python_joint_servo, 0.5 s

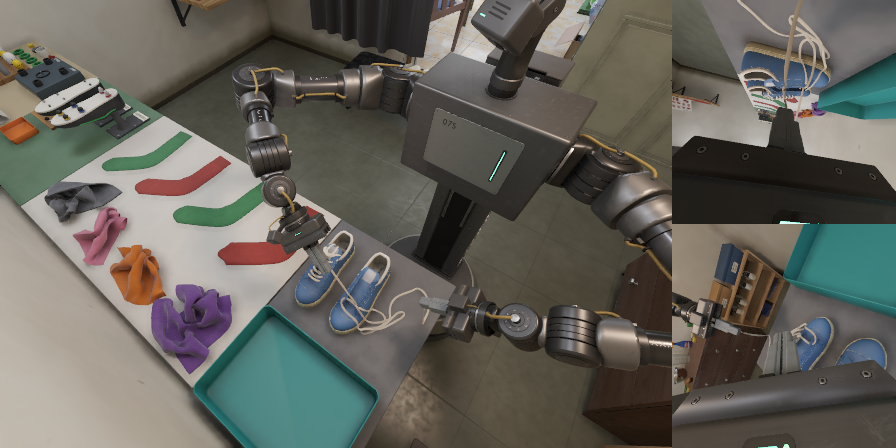R joints 101 45 -101 109 -35 16 -53, 551 -108 252, 15 74 -65, 64 -57 -51, 1. L joints 99 53 -116 127 -18 5 -102, 446 115 188, 10 -81 -58, 99 13 -1, 0. Torso joints 721. Base. Camera 767 148 920, -41 -39 -83, -65 76 -4
right.servo_j([1.770, 0.780, -1.771, 1.898, -0.606, 0.276, -0.922])
right.gripper.move(0.001)
left.servo_j([1.728, 0.926, -2.031, 2.211, -0.311, 0.095, -1.779])
left.gripper.move(0.000)
torso.move(0.721)
base.move(0.000, 0.000, 0.000)

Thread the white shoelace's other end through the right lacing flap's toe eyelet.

right.servo_j([1.772, 0.781, -1.770, 1.897, -0.606, 0.279, -0.922])
right.gripper.move(0.000)
left.servo_j([1.565, 0.704, -2.042, 2.003, -0.274, -0.245, -1.600])
torso.move(0.720)
